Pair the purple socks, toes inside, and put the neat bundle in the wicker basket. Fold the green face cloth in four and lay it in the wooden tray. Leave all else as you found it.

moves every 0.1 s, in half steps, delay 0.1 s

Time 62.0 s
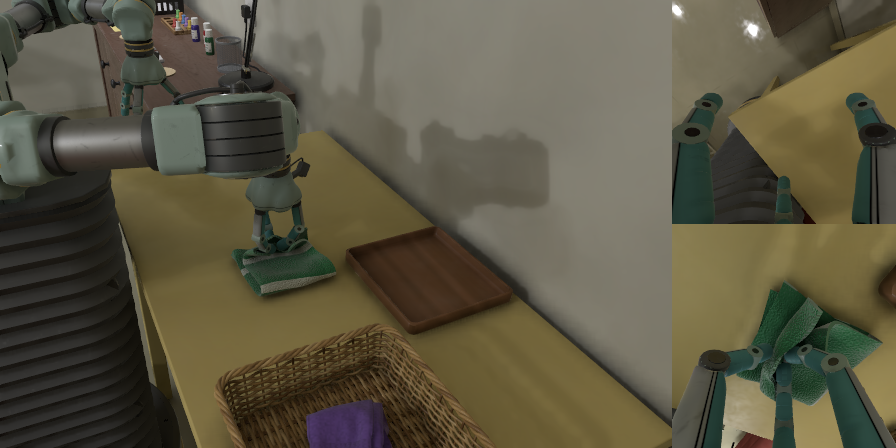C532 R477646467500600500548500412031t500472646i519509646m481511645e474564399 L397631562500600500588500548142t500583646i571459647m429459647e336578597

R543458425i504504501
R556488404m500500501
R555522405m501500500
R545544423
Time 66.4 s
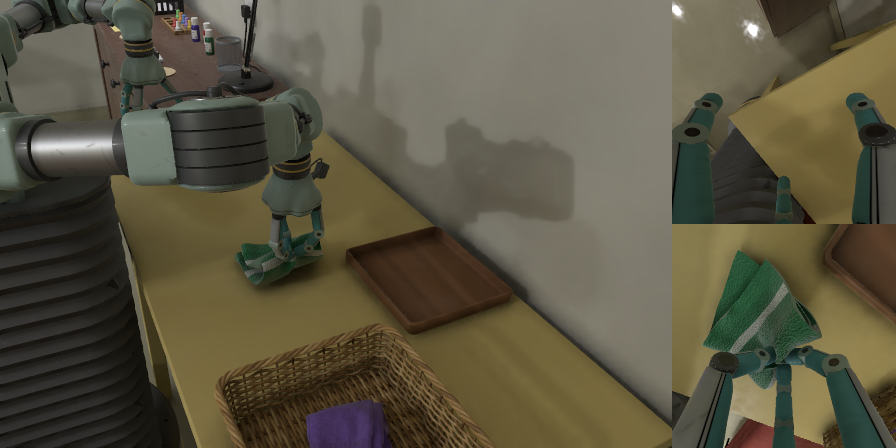C532 R486643451500600500549500413008t500485645i509505644m490506644e471563385 L397631562500600500588500548142t500583646i571459647m429459647e336578597

R501550493
R500540494
R500526494
R500512497t500509496
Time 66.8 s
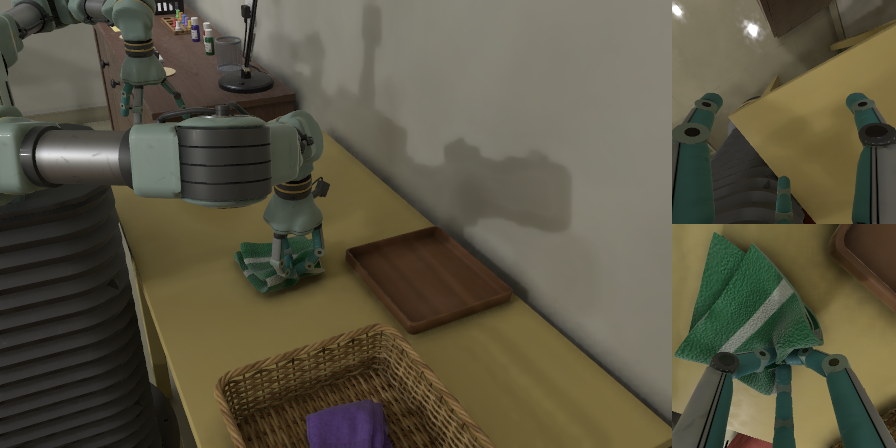C532 R486651450500600500549500413008t500485645i509505644m490506644e472569385 L397631562500600500588500548142t500583646i571459647m429459647e336578597

hold
hold
R496498504500490500500
R493494510500482500500
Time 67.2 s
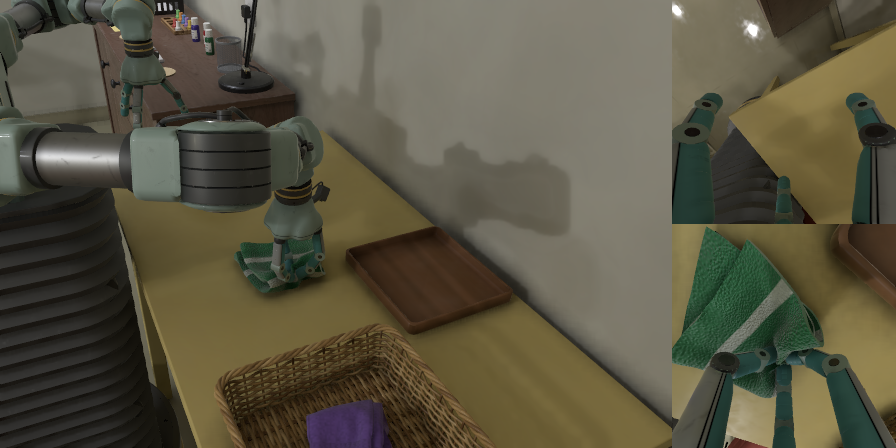C532 R486652450500600500550500413008t500485645i509505644m490506644e472569385 L397631562500600500588500548142t500583646i571459647m429459647e336578597

R489492514500476500500t500509496
R489492514500478500500
R490494510500484500500
R496494504
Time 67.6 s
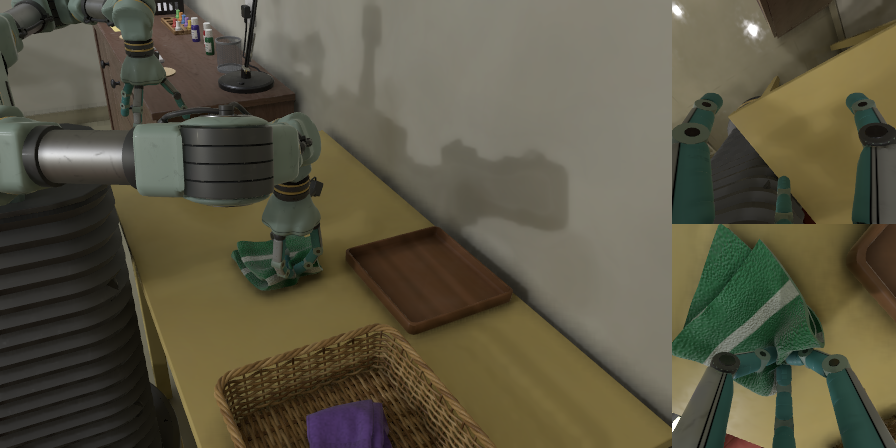C532 R485651453500600500559500420008t500485645i509505644m490506644e473568387 L397631562500600500588500548142t500583646i571459647m429459647e336578597

Rm512493493
hold
R499498499
hold
R499496499t500507497i491495495m509495495
R499492499t500497499i503501499m498501499
R499480499t500485501i516509502m485508502
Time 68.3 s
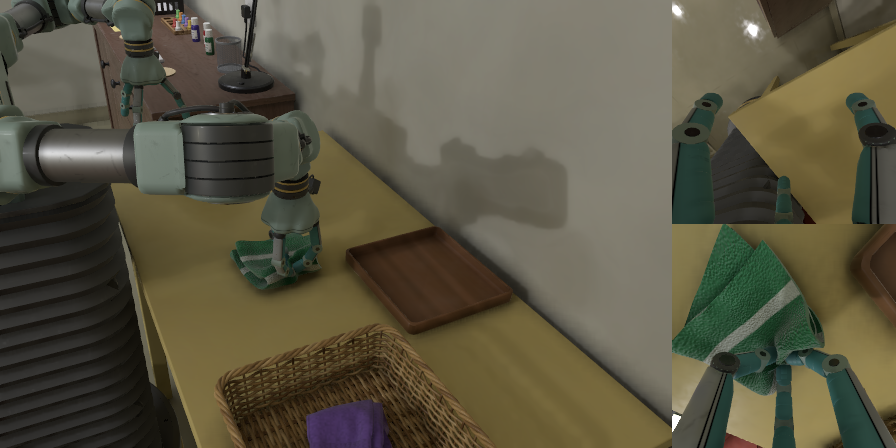C532 R485651453500600500561500420009t500485645i509505644m490506644e473568388 L397631562500600500588500548142t500583646i571459647m429459647e336578597

R499462499t500482502i520511503m481511503
R500452492500502500500t500484502i519511503m483510503
R507450479500508500500t500493501i510506502
R510462467500514500500i504502500
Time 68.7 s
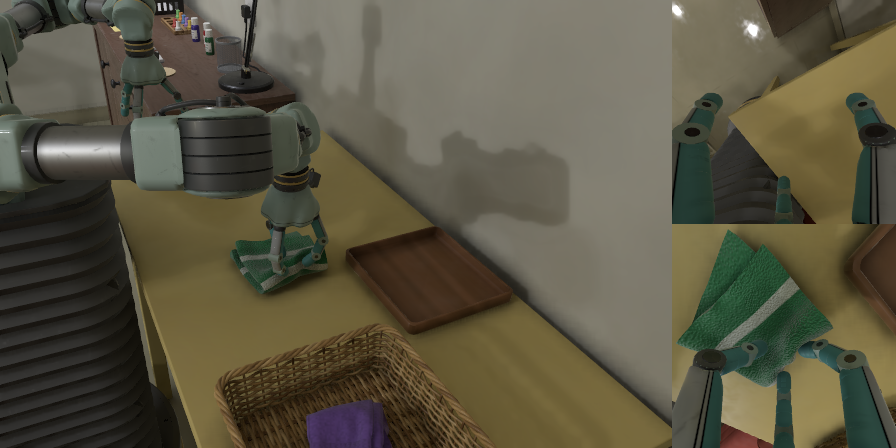C532 R485646452500600500560500420049t500467647i528516646m473516647e472564386 L397631562500600500588500548142t500583646i571459647m429459647e336578597

R514480463500516500500m499501500
R511494469500514500500
hold
R501500490
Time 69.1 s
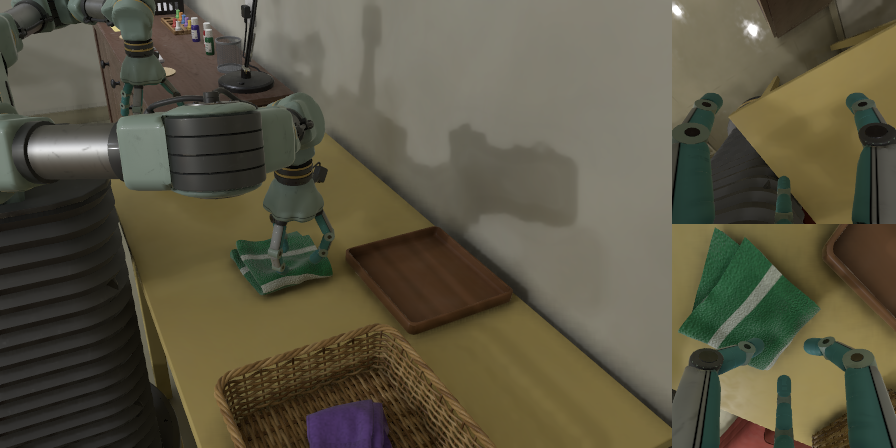C532 R487643447500600500554500416052t500466647i530517646m471517647e470563381 L397631562500600500588500548142t500583646i571459647m429459647e336578597

hold
hold
hold
R500516497500502500500t500501499m501499499
R500536497500504500500t500505499i496498499m506496498
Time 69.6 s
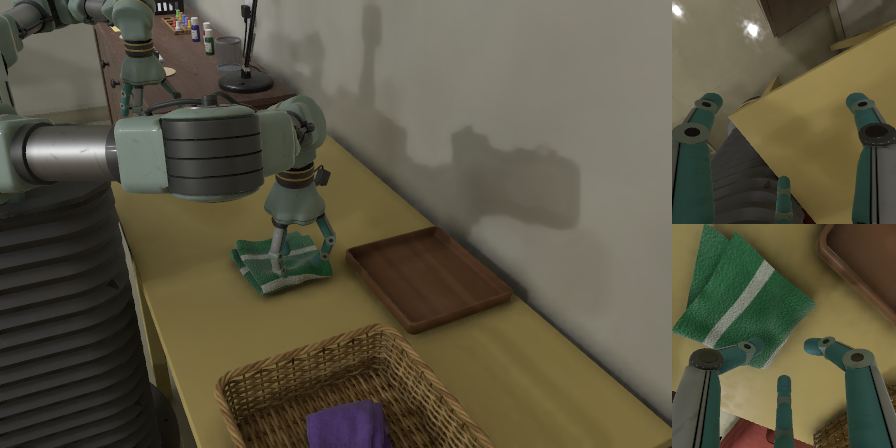C532 R487643447500600500553500415052t500466647i530517646m471517647e470564381 L397631562500600500588500548142t500583646i571459647m429459647e336578597

R501554496500506500500t500501500i499499500m501499500
R501560496500506500500t500503499i497498499m504498499e507530510
R501556496500506500500t500499501i500500501m498501501
R501548496501506499500
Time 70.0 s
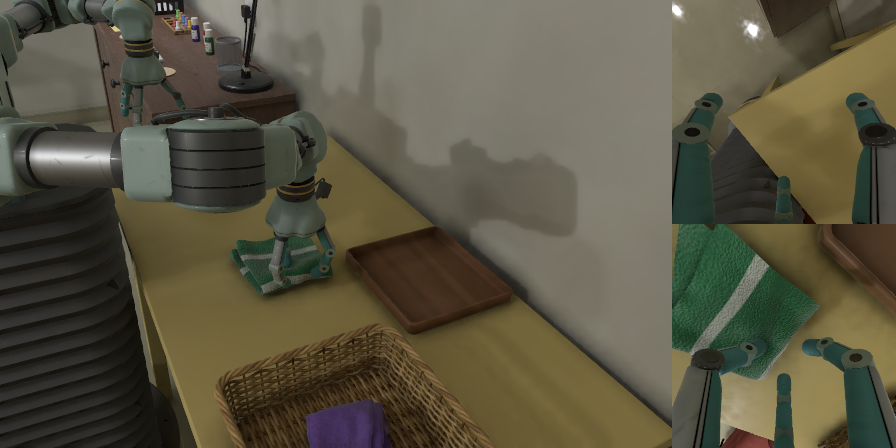C532 R488651446500600500550500414046t500469646i527516646m474515646e471568382 L397631562500600500588500548142t500583646i571459647m429459647e336578597

R500532497
Rt500497501
hold
Rt500495502
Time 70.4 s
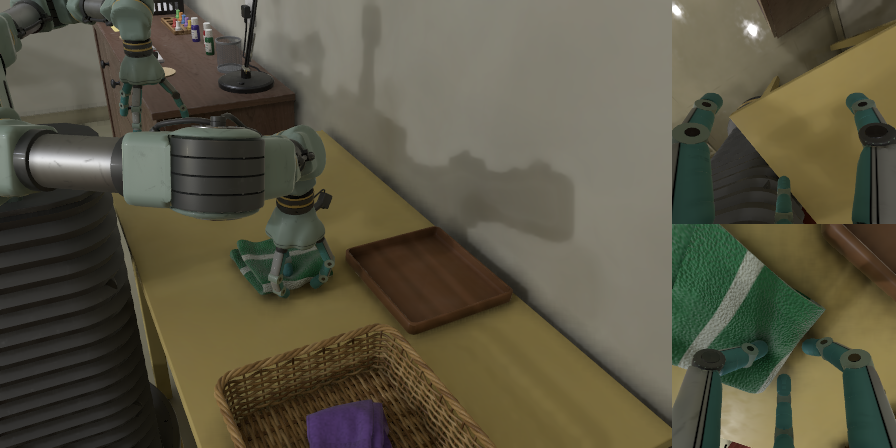C532 R487654447500600502549502413046t500471645i528516647m472516647e471570382 L397631562500600500588500548142t500583646i571459647m429459647e337578597

Rt500494503
Rt500493503
Rt500500502i495497500m505497500
hold
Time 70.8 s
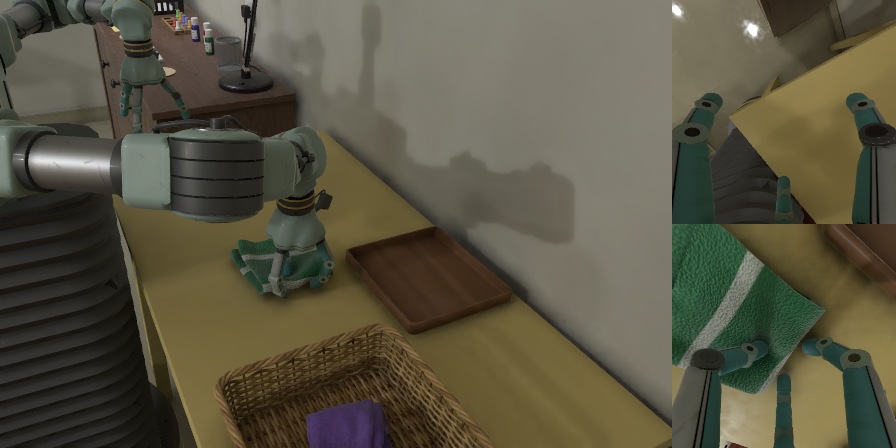C532 R487654447500600502549502413046t500471645i528516647m472516647e471570382 L397631562500600500588500548142t500583646i571459647m429459647e337578597

Rt500498502i495497500
Rt500495502i495497500m505497500
Ri495497500m505497500
Ri495497500m505497500
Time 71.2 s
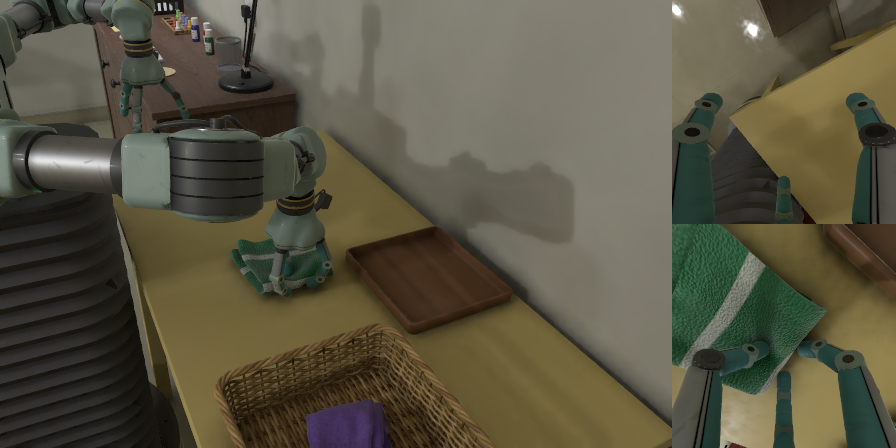C532 R487654447500600502549502413036t500471644i522512647m478513647e471570382 L397631562500600500588500548142t500583646i571459647m429459647e337578597

Ri495497500m505497500
Ri495497500m505497500
Ri495497500m505497500
Ri495497499m505497499
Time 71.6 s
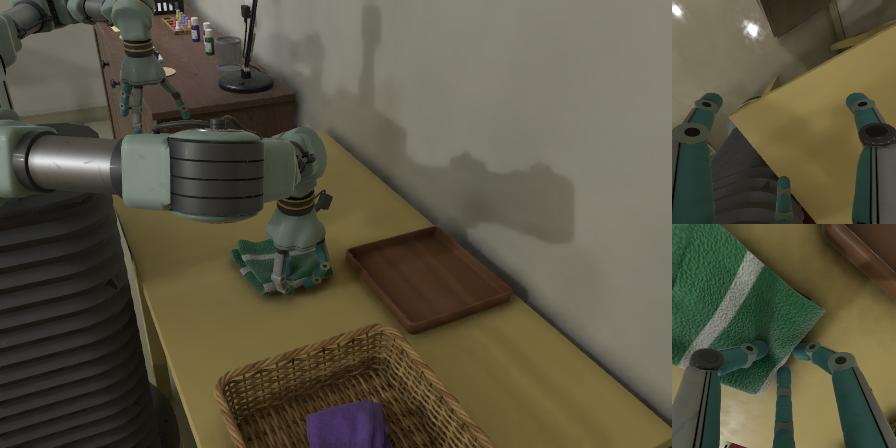C532 R487654447499600502549502413028t500471644i516509647m484509647e471570382 L397631562500600500588500548142t500583646i571459647m429459647e337578597

Ri495497499m505497499
Ri495497500m505497500
hold
Ri496498500m505497500
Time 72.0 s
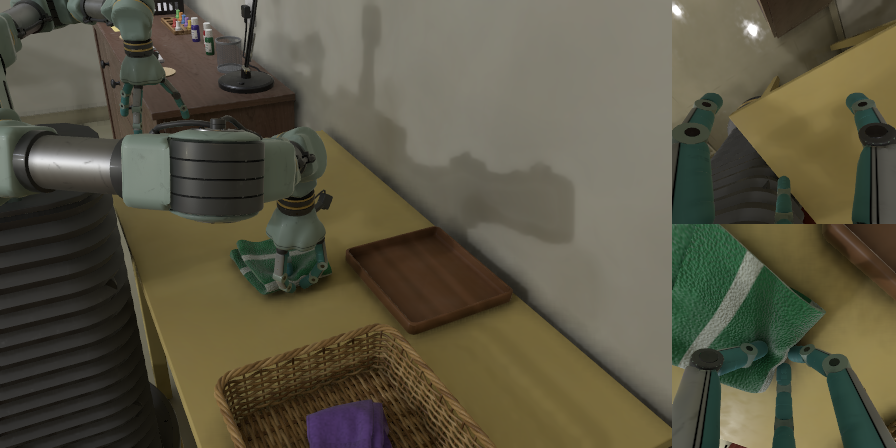C532 R487654447499600502549502413020t500471644i511506647m489507647e471570382 L397631562500600500588500548142t500583646i571459647m429459647e337578597

Ri495497499m506497499
Ri494497499m506497499
Rm506497499
Ri495497499m505497499
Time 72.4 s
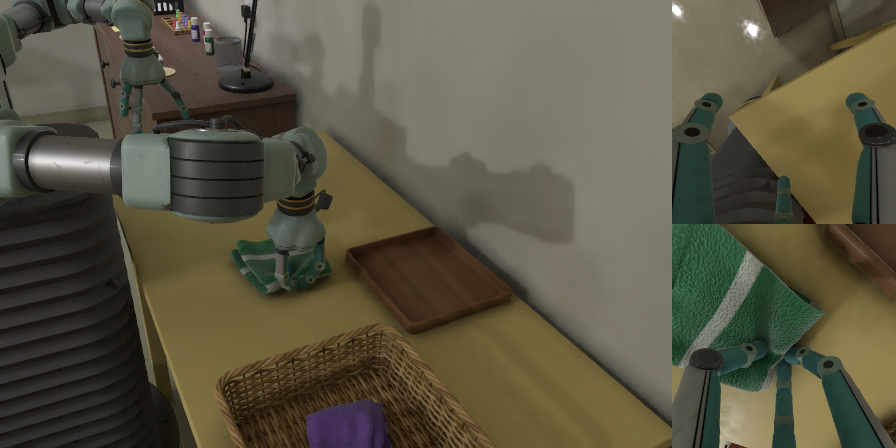C532 R487654447500600502549502413014t500470644i507504647m493504647e471570382 L397631562500600500588500548142t500583646i571459647m429459647e337578597

Ri495497499m505497499
Rt500496502i494497499m505497499
Rt500498502i495497497m505497497
Rt500504500i489494492m512494492
Rt500509498i482491487m518491487
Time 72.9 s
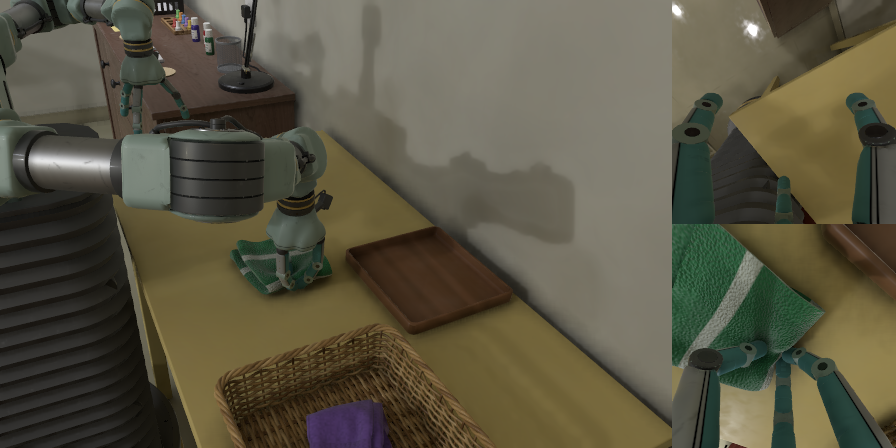C532 R487654447500600502549502413011t500470644i506502648m495501647e471570382 L397631562500600500588500548142t500583646i571459647m429459647e337578597

Rt500510498i481490487m519491487
R501506496i481492488
R499486499
R494462506
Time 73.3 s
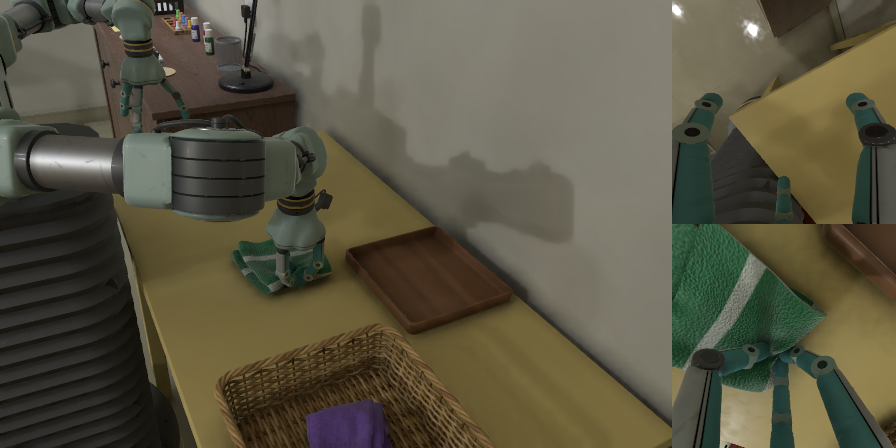C532 R488654447500600502549502413009t500474643i506498646m496498646e472570382 L397631562500600500588500548142t500583646i571459647m429459647e337578597

R490436513
R486424517t500506499i480494488
R487428516m519494489
R490448510
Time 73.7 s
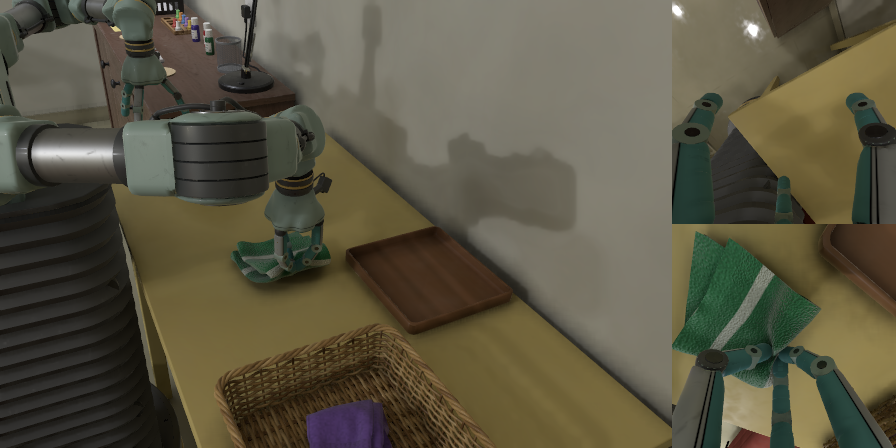C532 R486644449500600501548500413007t500476644i506498647m496498646e471564383 L397631562500600500588500548142t500583646i571459647m429459647e336578597

Rt500506498i479493488
Rm520493488
R499496499499500501500t500507498
R499496499i478493487m521493487
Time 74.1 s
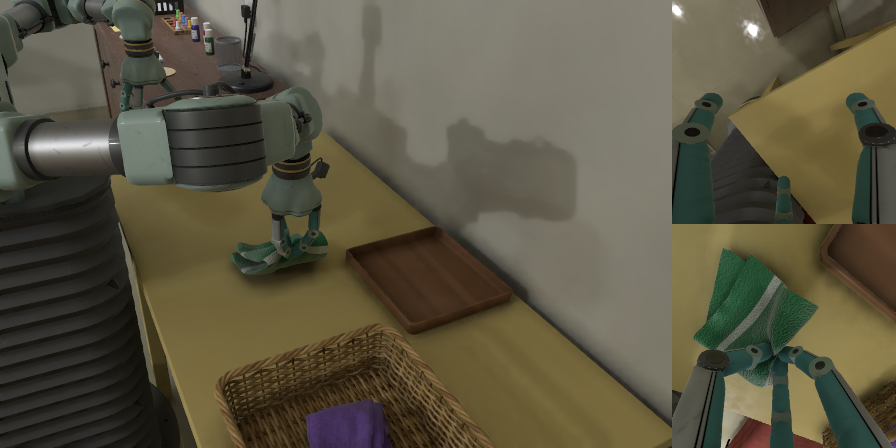C532 R486641450500600500549500413007t500476644i506498647m496497647e471562384 L397631562500600500588500548142t500583646i571459647m429459647e336578597

hold
Rt500508497
hold
R504480501501500499500
R514452506
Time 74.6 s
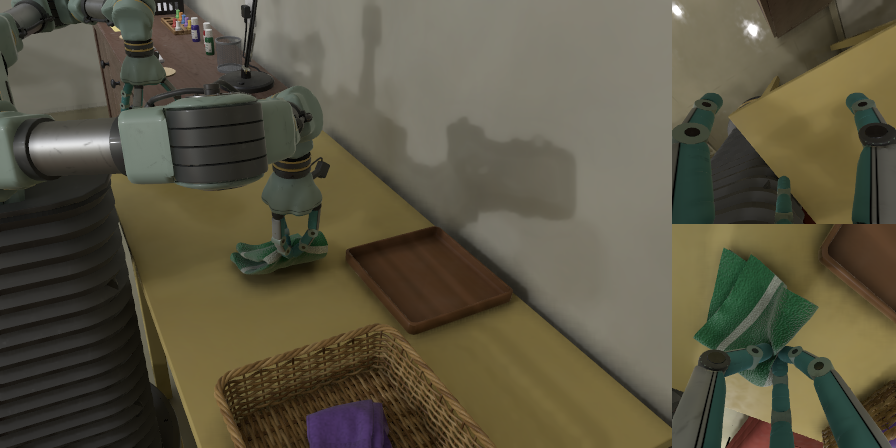C532 R486641450500600500549500413007t500477645i506498648m496497647e471561384 L397631562500600500588500548142t500583646i571459647m429459647e336578597

R526416511501500496500
R534386514503500494500
R548374520504502493500
R564374527504502493500
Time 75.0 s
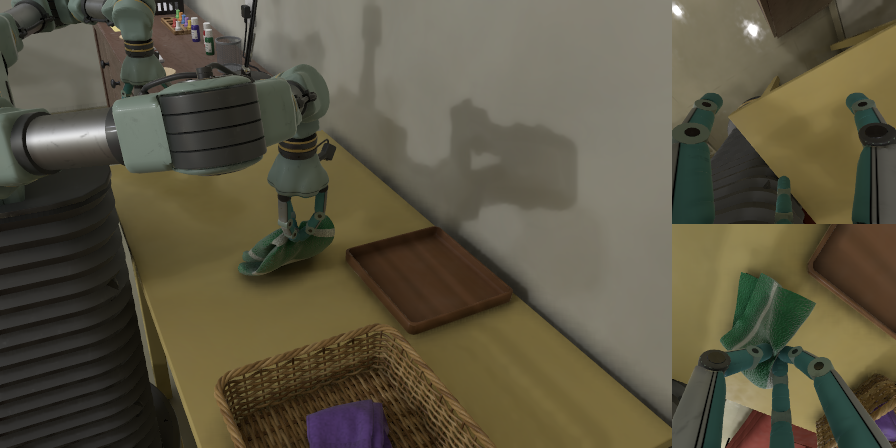C532 R490628452502600501549500413007t500477645i506498648m496497647e469554385 L397631562500600500588500548142t500583646i571459647m429459647e336578597

R585396536503502494500
R605424545503500494500
R620456552503500494500
R630478556503500494500i477493486
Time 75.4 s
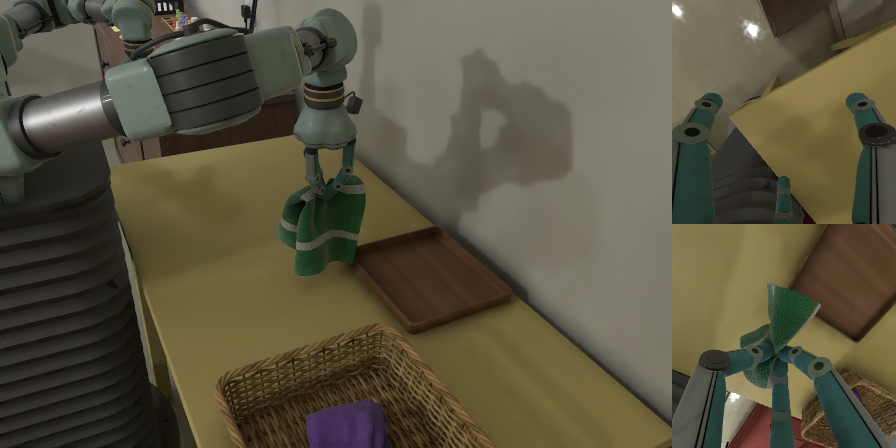C532 R504612458505600502548500412007t500477645i506498648m496497647e469548396 L397631562500600500588500548142t500583646i571459647m429459647e336578597

R625492553503500494500
R612500546503502494500
R599504539503502494500
R584520529
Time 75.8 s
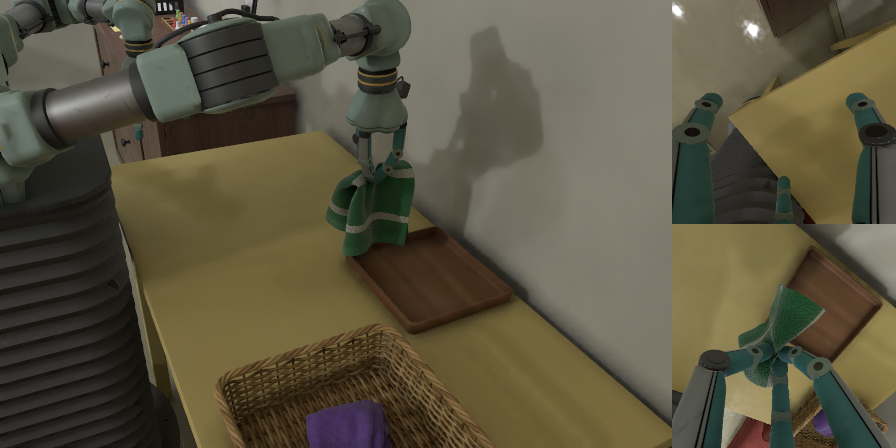C532 R524611466507600504548500412007t500477645i505498648m495497647e471552415 L397631562500600500588500548142t500583646i571459647m429459647e336578597

R569538521501500496500
R550558504501500496500
R534570486501500496500
R527574462503500494500
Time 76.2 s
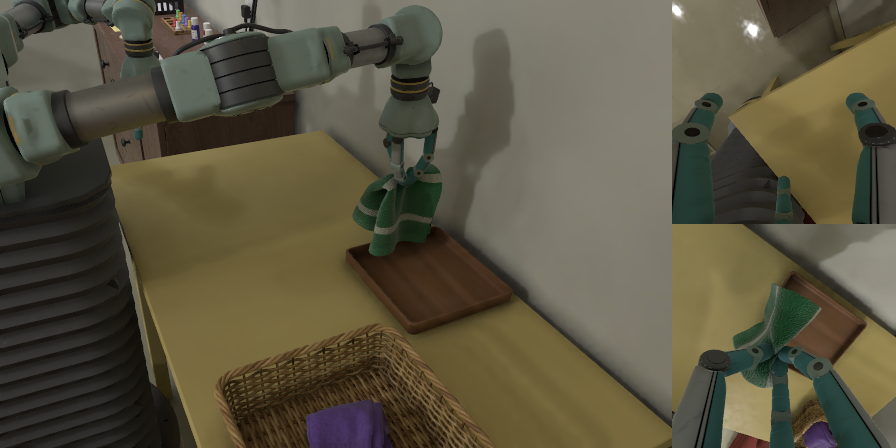C532 R536617469508600504547500412007t500477645i505498648m495497647e472561427 L397631562500600500588500548142t500583646i571459647m429459647e336578597

R527572445
R529572433503500494500
R529570431503500494500
R531570429503500494500
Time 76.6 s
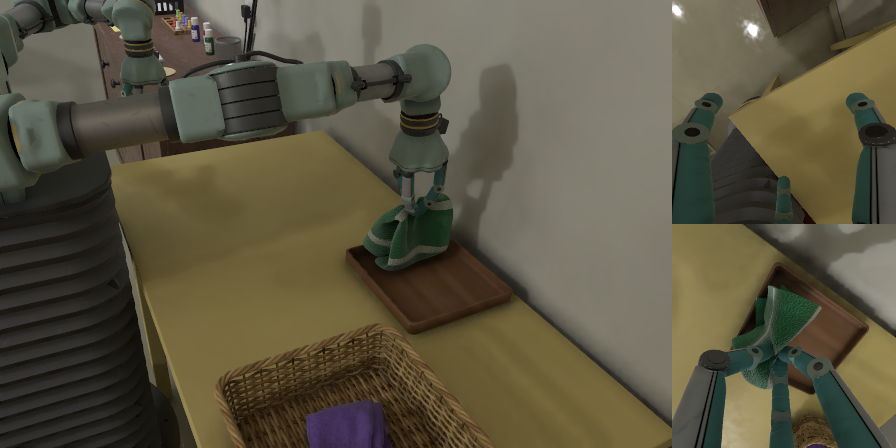C532 R540629461511599505547499412007t500477645i505498648m495497647e474568420 L397631562500600500588500548142t500583646i571459647m429459647e336578597

R531568429503500494500
R531568429503500494500
R531568429
R528560435501500496500
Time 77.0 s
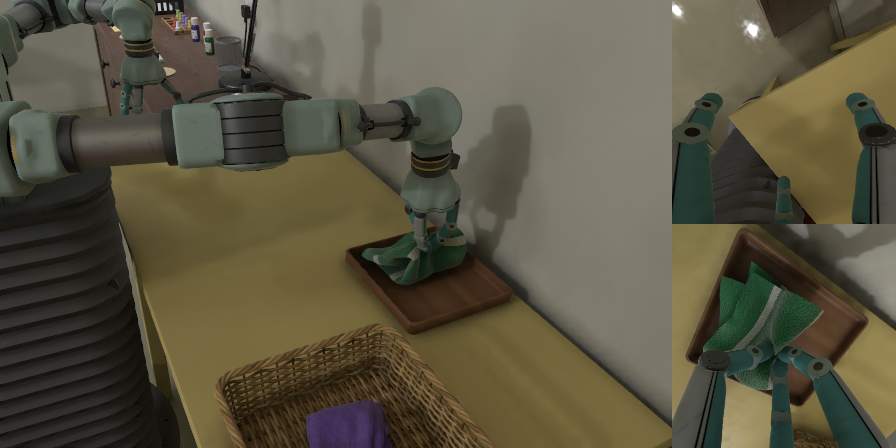C532 R546641451514599507547499412007t500477645i505498648m495497647e475575413 L397631562500600500588500548142t500583646i571459647m429459647e336578597

R522552446501500496500
R514534463
hold
hold
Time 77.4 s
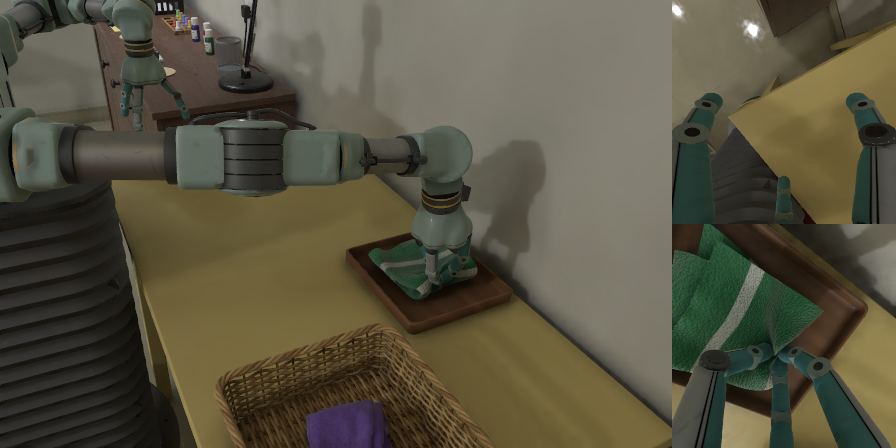C532 R550649443515599507547499412007t500477645i505498648m495497647e475580412 L397631562500600500588500548142t500583646i571459647m429459647e336578597

R496498496
hold
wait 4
R493496499
hold
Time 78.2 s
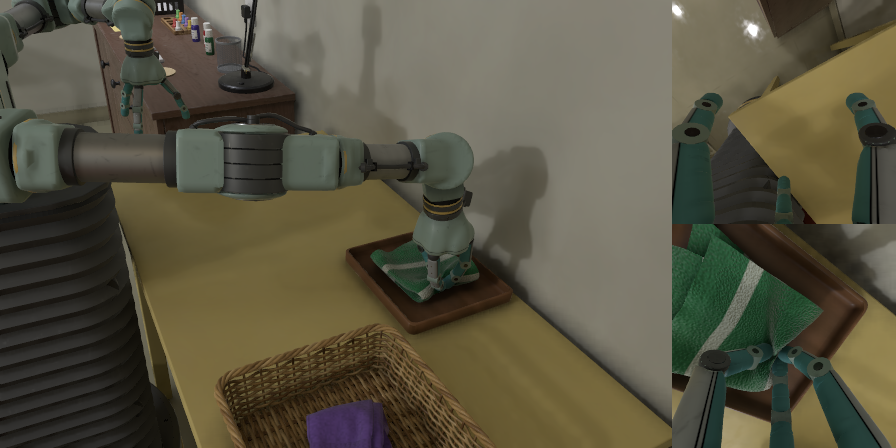C532 R550649442516598507547499412007t500477645i505498648m495497647e475581412 L397631562500600500588500548142t500583646i571459647m429459647e336578597

hold
R494498497
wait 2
R494492497t500505499i482494489m517494490
R496482499t500485506i508509503m491509504
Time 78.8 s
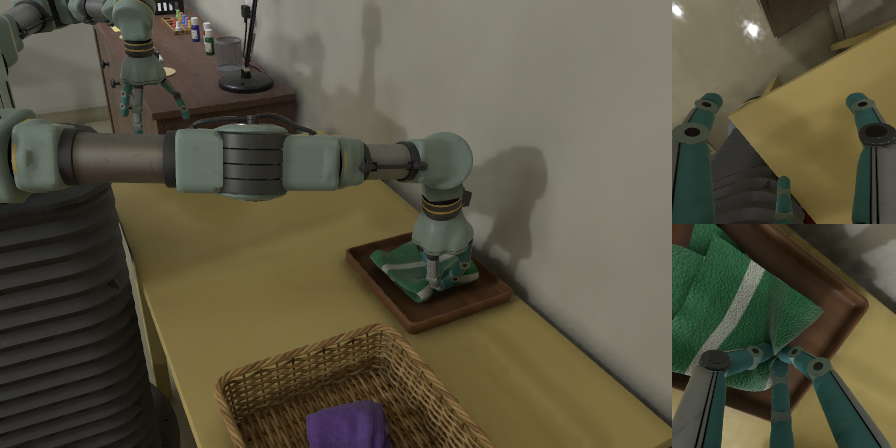C532 R550650442516598507547499412007t500477645i505498648m495497647e475580411 L397631562500600500588500548142t500583646i571459647m429459647e336578597

R496458499t500460507i547531506m452532506
R493434499t500444501i563540500m437540500
R480414509500500503500t500457496i552532496m448533496
R463404520i530520491m469520491
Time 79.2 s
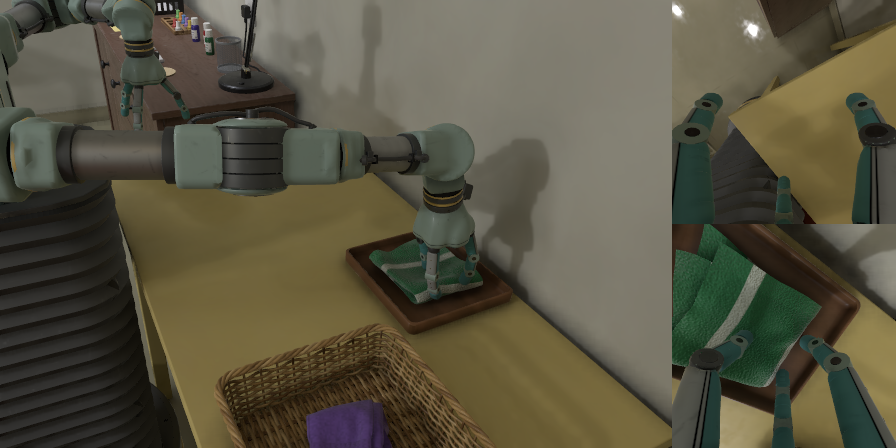C532 R550643442516598507547499412107t500431651i551528654m449527654e475575409 L397631562500600500588500548142t500583646i571459647m429459647e336578597

R438410540497500506500t500493497
R418422554496500507500i506504497m494504497
R404432566496500510500
R399438571496500510500
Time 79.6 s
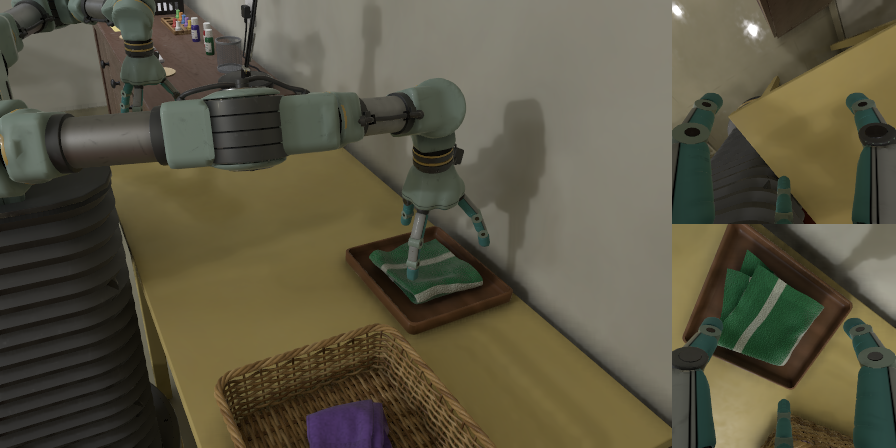C532 R541630449513599506548499412142t500418646i570541647m430541647e474564405 L397631562500600500588500548142t500583646i571459647m429459647e336578597

R394440573496500510500
R394440573494500511500
R396440571494500511500
R399440571494500511500
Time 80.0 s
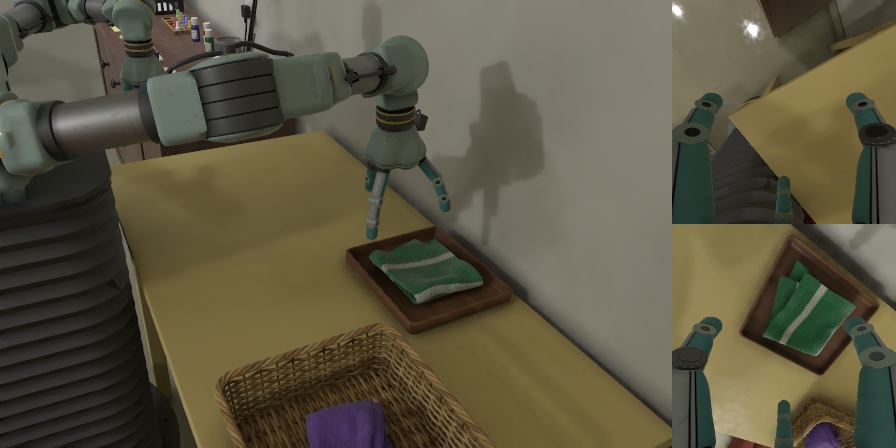C532 R524620461508600503547499412142t500418646i571541647m429541646e472555407 L397631562500600500588500548142t500583646i571459647m429459647e336578597

R400444570496500510500
R406446567496500510500
R421454554
R441464540497500506500
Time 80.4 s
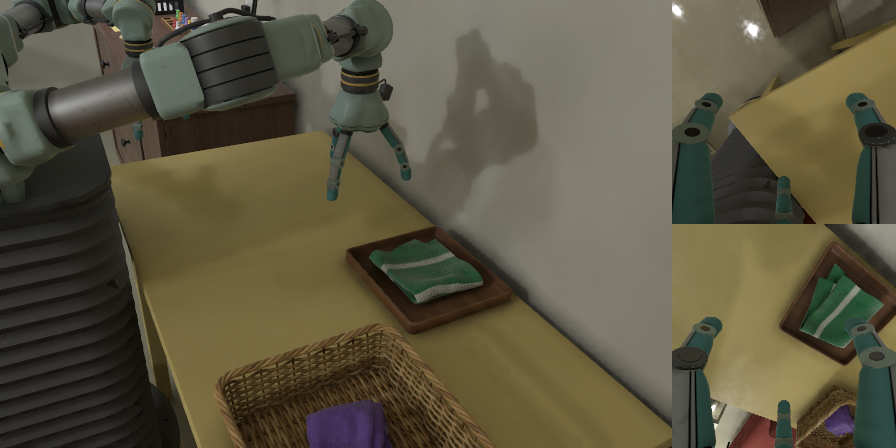C532 R509612473502600501547500412142t500418646i571541647m429541646e470548413 L397631562500600500588500548142t500583646i571459647m429459647e336578597

R463478523
hold
hold
hold
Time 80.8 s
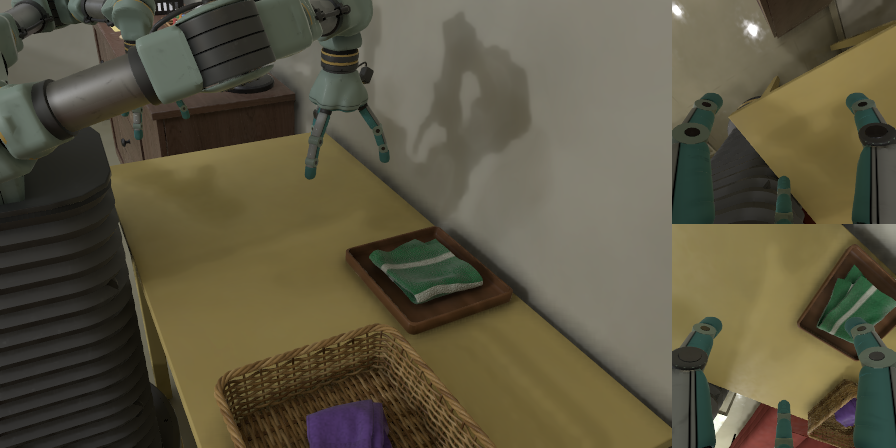C532 R503608477501600500547499412142t500418646i571541647m429541646e469546415 L397631562500600500588500548142t500583646i571459647m429459647e336578597

hold
hold
hold
R501498496
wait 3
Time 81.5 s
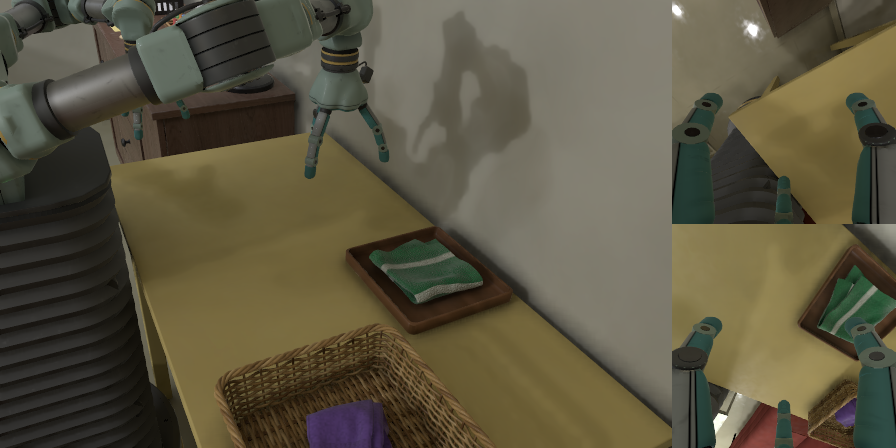C532 R504608477500600500547500412142t500418646i571541647m429541646e469546415 L397631562500600500588500548142t500583646i571459647m429459647e336578597

hold
R507506501504510501500
R516516504510518501500
R527528510516530501500
R533536513518536501500
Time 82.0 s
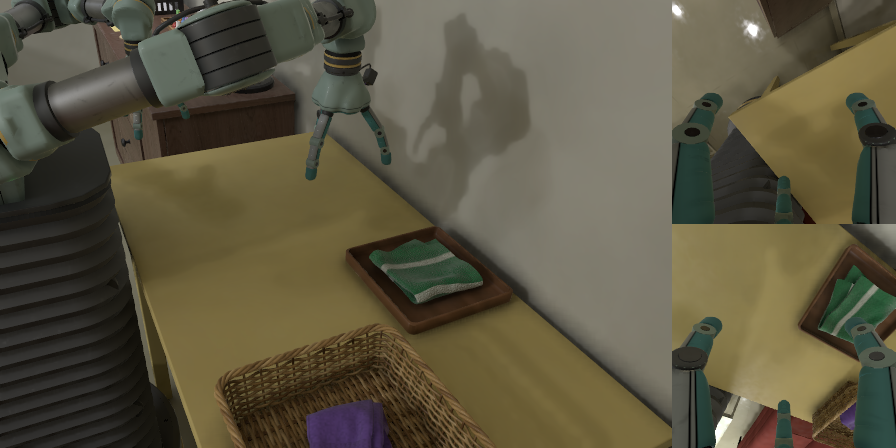C532 R506610478500600503540503409142t500418646i571541647m429541646e470549415 L397631562500600500588500548142t500583646i571459647m429459647e336578597

R538540515521542501500
R538542515523544500500
R540542517524546501500
R538542515523546500500
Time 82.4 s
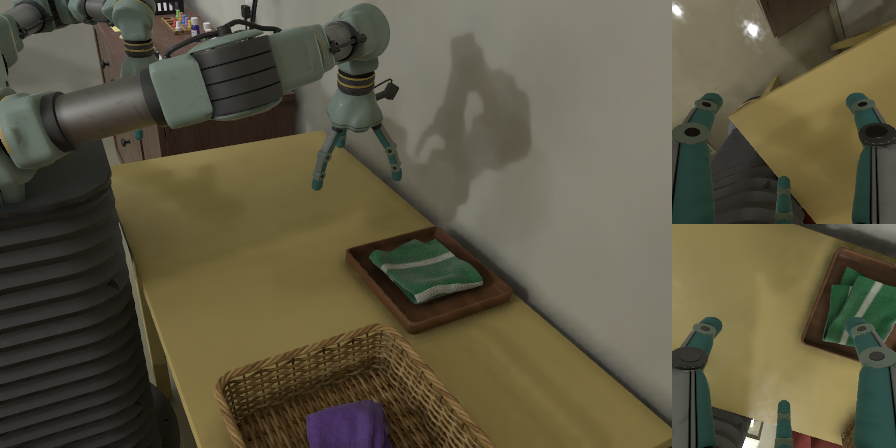C532 R512617481502599515518514403142t500418646i571541647m429541646e472556413 L397631562500600500588500548142t500583646i571459647m429459647e336578597

R540544517524546501500
R540544517523546500500
R541544515524546501500
R540542517523544500500
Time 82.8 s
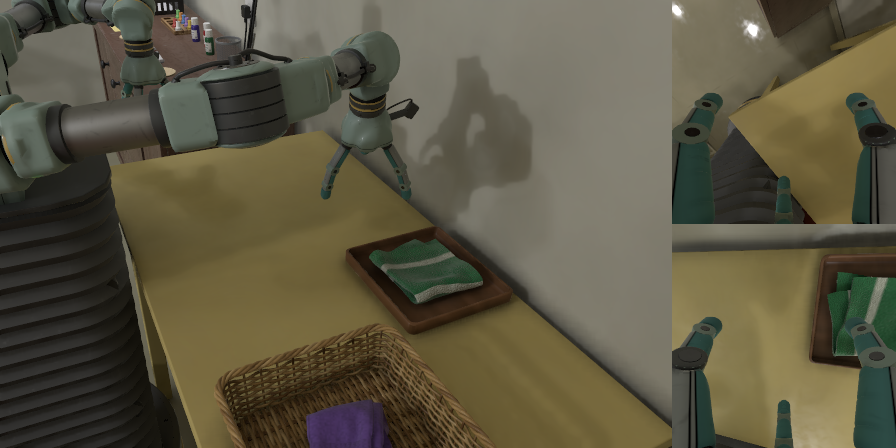C532 R519625485507596526493527404142t500418646i571541647m429541646e474564411 L397631562500600500588500548142t500583646i571459647m429459647e336578597

R538542515524544501500
R538544518523544500500
R540546517524546501500
R537550517523544500500
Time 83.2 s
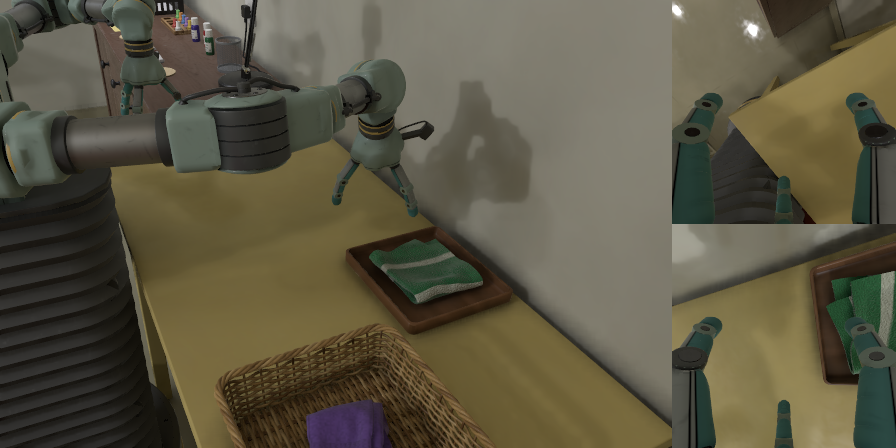C532 R526632488514592535470538413142t500418646i571541647m429541646e475572410 L397631562500600500588500548142t500583646i571459647m429459647e336578597

R534556514520540500500
R526560511517532500500
R517562506511520500500
R510558501
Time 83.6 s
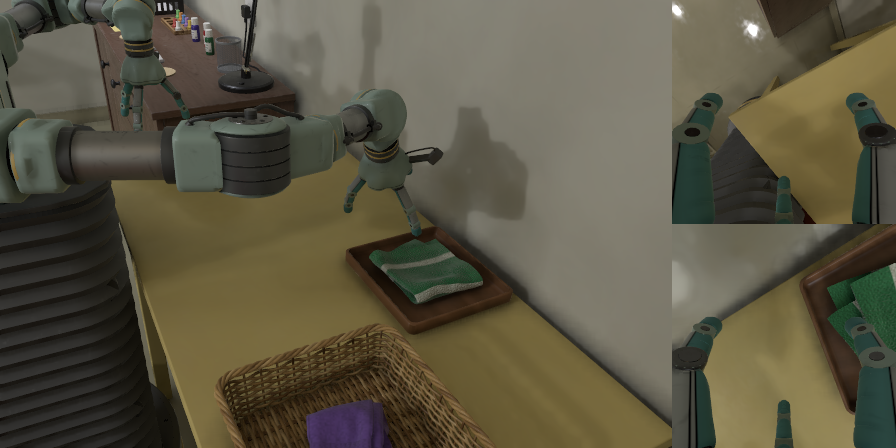C532 R531641490521589541454546424142t500418646i571541647m429541646e476580410 L397631562500600500588500548142t500583646i571459647m429459647e336578597

R507542501503504500500
R510524501
R516510504
R521502507
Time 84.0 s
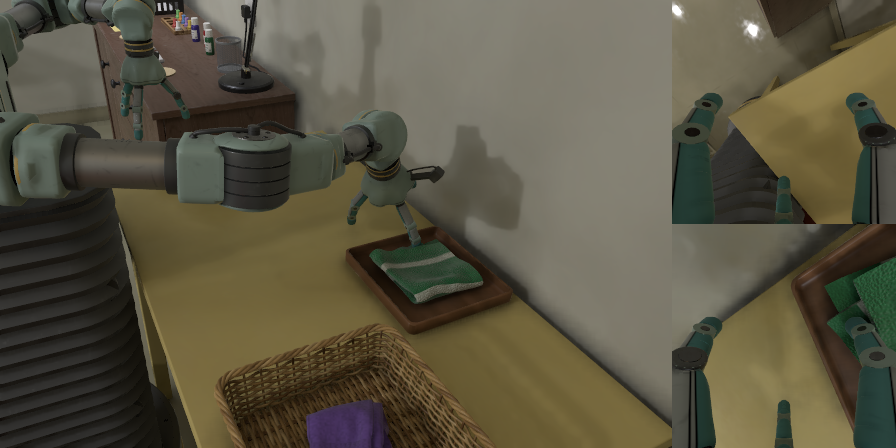C532 R533647491522588541452547426142t500418646i571541646m429541646e475584412 L397631562500600500588500548142t500583646i571459647m429459647e336578597

R524500507
R524500507
R516500504
hold
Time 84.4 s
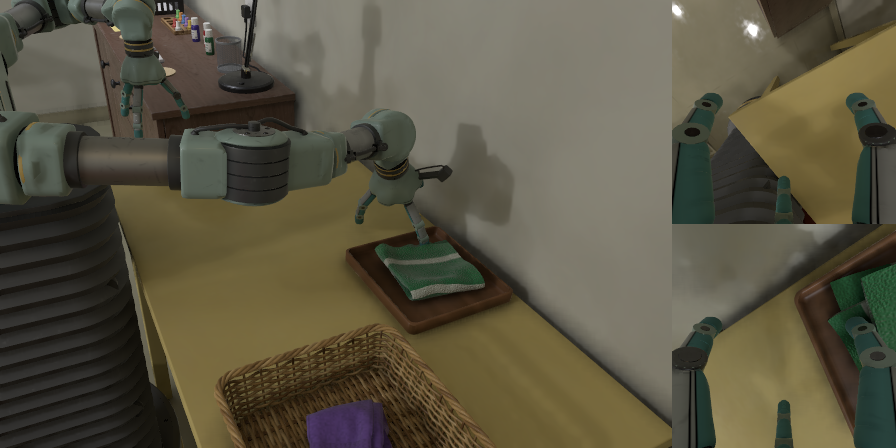C532 R537647492522589541452546425142t500418646i571541646m429541646e475585418 L397631562500600500588500548142t500583646i571459647m429459647e336578597

R501500499
hold
hold
hold
R489500492
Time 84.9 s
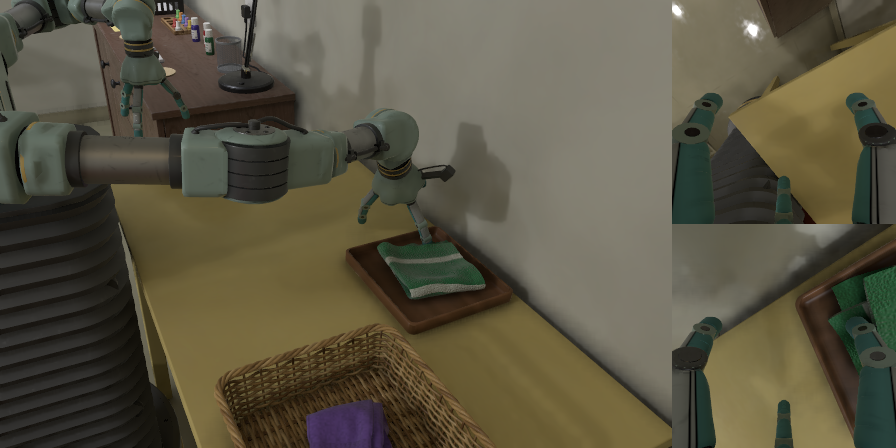C532 R537647492522588541452547425142t500418646i571541646m429541646e475585418 L397631562500600500588500548142t500583646i571459647m429459647e336578597

R480500486i499500501
R472500480i499500501
R469496480
R474476483
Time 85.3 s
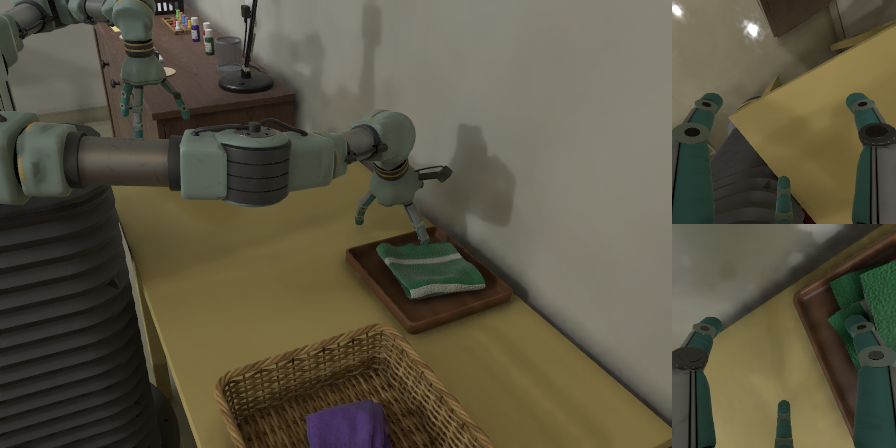C532 R535647491522588541453547425142t500418646i572539647m429541646e475584413 L397631562500600500588500548142t500583646i571459647m429459647e336578597

R482454490i498503500
R484430493497492500500i498503500
R480420492492484500500i499501500
R473422487486472500500i501500499
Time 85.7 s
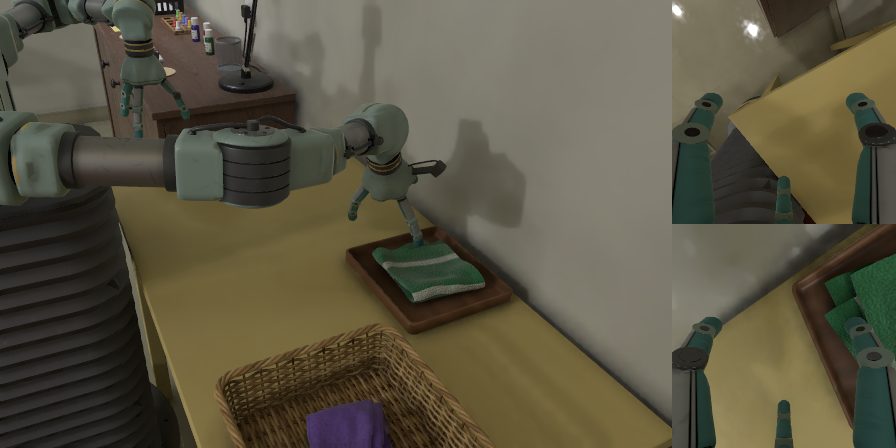C532 R532641489521589541454546424142t500418646i570542647m429541646e476578410 L397631562500600500588500548142t500583646i571459647m429459647e336578597

R465434485480464500500
R460448480477460500500
R460456480477458500500
R459458479477458500500
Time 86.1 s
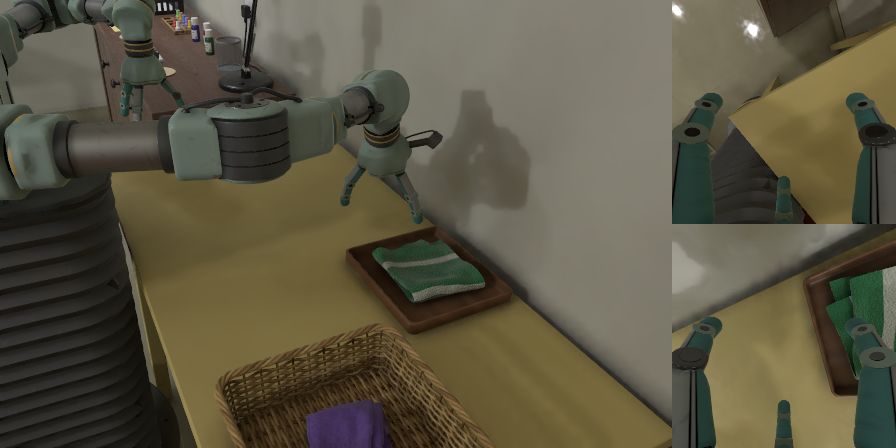C532 R527631487514593535470538413142t500418646i571542646m429541646e475570410 L397631562500600500588500548142t500583646i571459647m429459647e336578597

R459458479477458500500i500499500
R459458479477458500500
R459460479477458500500
R460460480477456500500
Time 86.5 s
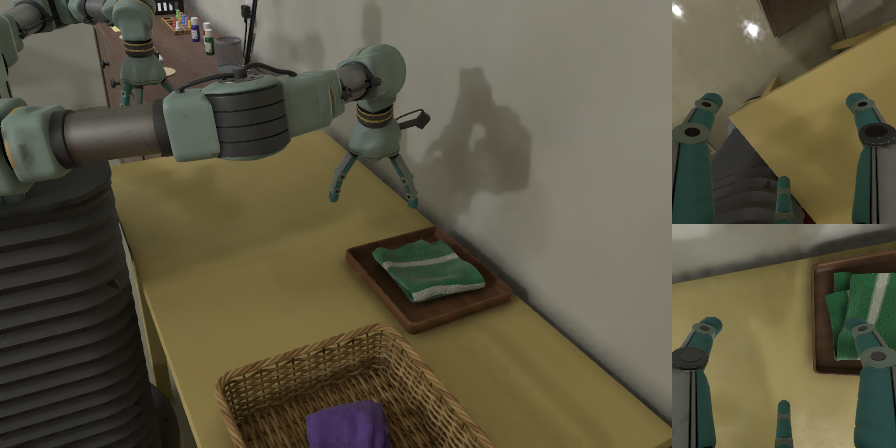C532 R520624484507596526491526404142t500418646i571541646m429541646e474563412 L397631562500600500588500548142t500583646i571459647m429459647e336578597

R460460480476456502500
R460460480476458502500
R459460479477458500500
R460462480477460500500
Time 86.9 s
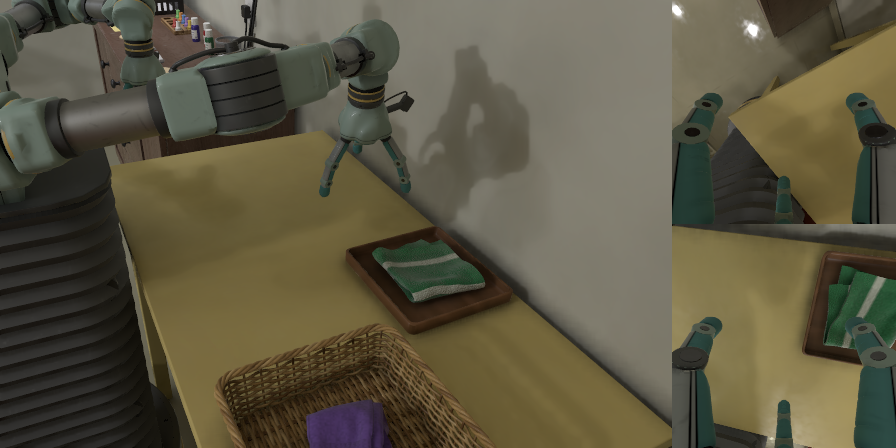C532 R514619481502599514514513402142t500418646i571541646m429541646e472556415 L397631562500600500588500548142t500583646i571459647m429459647e336578597

R460464480479462499500
R467468485482468499500
R473476487486474500500
R484484490
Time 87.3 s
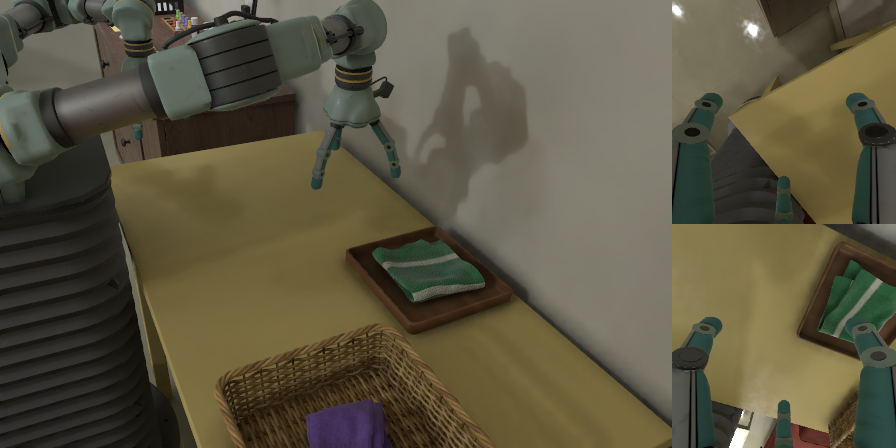C532 R508613479501600503534502406142t500418646i571541646m429541646e470550417 L397631562500600500588500548142t500583646i571459647m429459647e336578597

hold
hold
hold
R500498497500500500500
